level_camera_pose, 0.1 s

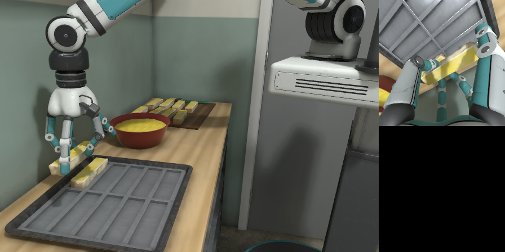R -250 272 577, -2 100 1, -98 -3 20, 32, tips 0 -24 146, 95 -31 142, 14 20 146, -14 20 146, -103 -34 138. Base. Camera 1205, 1 34 94, 100 -2 0
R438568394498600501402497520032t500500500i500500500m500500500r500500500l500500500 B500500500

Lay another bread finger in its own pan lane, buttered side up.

R432569384496600501402496519018t500503498m498496498r501498499
